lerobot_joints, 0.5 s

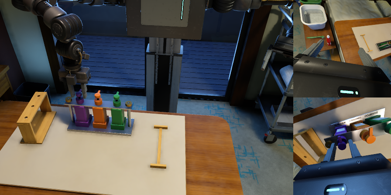R joints 106 44 -115 113 -72 5 159, 482 -316 180, 0 1 -100, 3 100 1, 40. L joints 59 93 -45 129 -50 -1 -75, 480 428 347, 69 -34 -64, -42 -91 3, 110. Torso joints 782. Base. Camera 1289 56 820, -79 -9 -61, -12 99 1
{"right_j1.pos": 105.6, "right_j2.pos": 44.2, "right_j3.pos": -115.4, "right_j4.pos": 112.6, "right_j5.pos": -72.1, "right_j6.pos": 4.9, "right_j7.pos": 158.6, "right_grip.pos": 37, "left_j1.pos": 58.5, "left_j2.pos": 93.2, "left_j3.pos": -45.1, "left_j4.pos": 128.7, "left_j5.pos": -49.9, "left_j6.pos": -0.6, "left_j7.pos": -74.8, "left_grip.pos": 100, "t1.pos": 782.4, "forward.pos": 0.0, "left.pos": 0.0, "turn_left.pos": 0.0}

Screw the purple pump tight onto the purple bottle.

{"right_j1.pos": 107.1, "right_j2.pos": 44.3, "right_j3.pos": -115.0, "right_j4.pos": 113.8, "right_j5.pos": -73.3, "right_j6.pos": 5.5, "right_j7.pos": 158.4, "right_grip.pos": 37, "left_j1.pos": 58.5, "left_j2.pos": 93.3, "left_j3.pos": -45.1, "left_j4.pos": 128.7, "left_j5.pos": -49.8, "left_j6.pos": -0.6, "left_j7.pos": -74.8, "left_grip.pos": 100, "t1.pos": 782.5, "forward.pos": -0.1, "left.pos": 0.0, "turn_left.pos": 0.0}
